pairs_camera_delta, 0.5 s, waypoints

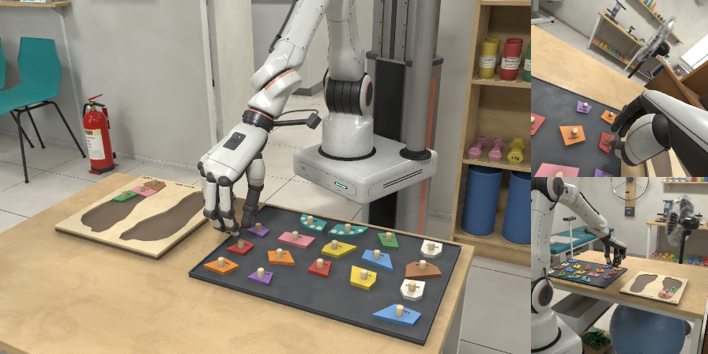R -53 91 1083, 3 92 40, -72 30 -63, 16, tips 21 48 176, 34 85 178, 9 85 178, -14 57 94, -30 55 84. Camera 588, -4 -91 -40

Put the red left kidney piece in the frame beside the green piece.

position x=+5 y=+9 z=+0 rotation rx=-0.3 ry=+0.0 rz=-0.2 thumb thumb_x=+0 thumb_y=+0 thumb_z=+0 index index_x=+0 index_y=+0 index_z=+0 middle middle_x=+0 middle_y=+0 middle_z=+0 ring ring_x=+0 ring_y=+0 ring_z=+0 little little_x=+0 little_y=+0 little_z=+0
